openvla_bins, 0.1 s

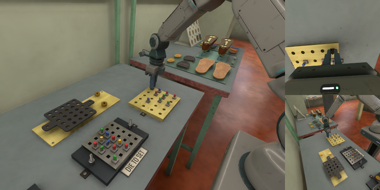R 53 -50 823, -10 83 55, 54 -42 73, 10. Base. Camera 448, 9 -83 -55

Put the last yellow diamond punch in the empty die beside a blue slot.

129 126 126 128 128 128 0 128 128 128
